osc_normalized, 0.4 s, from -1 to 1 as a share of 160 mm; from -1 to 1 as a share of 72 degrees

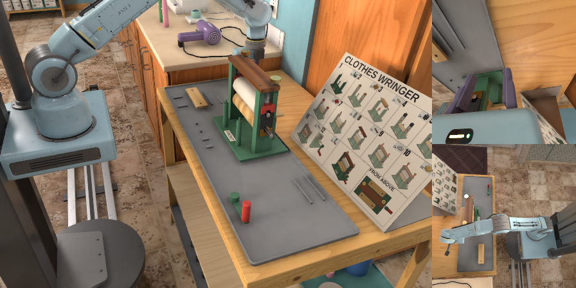R 695 80 127, 1 0 -100, 100 -2 1, 50. Base. Camera 176 -967 644, 28 76 -58, 94 -34 1

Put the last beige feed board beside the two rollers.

[-0.506, 0.158, -0.206, 0.002, -0.060, -0.002, -0.40, 0.000, 0.000, 0.000]
